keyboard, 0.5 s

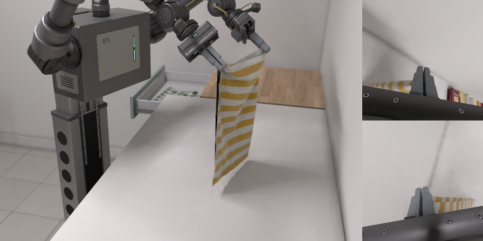R 113 339 1130, 64 54 -55, -75 59 -29, 3. L 268 339 1316, 64 54 -55, -16 -60 -78, 2. Base. Camera 1596, 0 41 91, 100 -1 0

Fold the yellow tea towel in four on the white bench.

R> d33 f5 s33 k2 q3 l3 L> d24 f5 s27 k2 q3 l3 x2
